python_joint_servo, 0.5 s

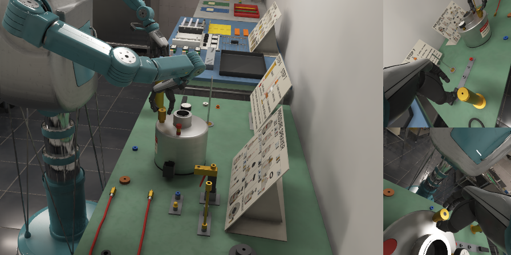R joints 68 2 -75 53 95 -99 -112, 414 -11 215, 0 0 -100, -95 31 0, 38, tips 15 20 124, 24 73 125, 6 73 125. L joints 41 102 -73 118 99 -19 -25, 330 425 249, 0 0 -100, -87 50 0, 18, tips 15 -24 124, 15 -70 125, 6 -44 74. Torso joints 394. Base. Camera 607 -1321 868, -5 88 -48, 99 10 6
right.servo_j([1.182, 0.031, -1.309, 0.925, 1.665, -1.735, -1.949])
right.gripper.move(0.038)
right.move_thumb(0.015, 0.020, 0.124)
right.move_index(0.024, 0.073, 0.125)
right.move_middle(0.006, 0.073, 0.125)
left.servo_j([0.720, 1.789, -1.277, 2.067, 1.736, -0.332, -0.431])
left.gripper.move(0.018)
left.move_thumb(0.015, -0.024, 0.124)
left.move_index(0.015, -0.070, 0.125)
left.move_middle(0.006, -0.044, 0.074)
torso.move(0.394)
base.move(0.000, 0.000, 0.000)

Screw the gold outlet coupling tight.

right.servo_j([1.176, 0.043, -1.302, 0.950, 1.662, -1.717, -1.906])
right.gripper.move(0.027)
right.move_thumb(0.015, 0.026, 0.124)
right.move_index(0.024, 0.067, 0.125)
right.move_middle(0.006, 0.067, 0.126)
left.servo_j([0.721, 1.788, -1.278, 2.066, 1.739, -0.331, -0.435])
left.move_thumb(0.016, -0.024, 0.124)
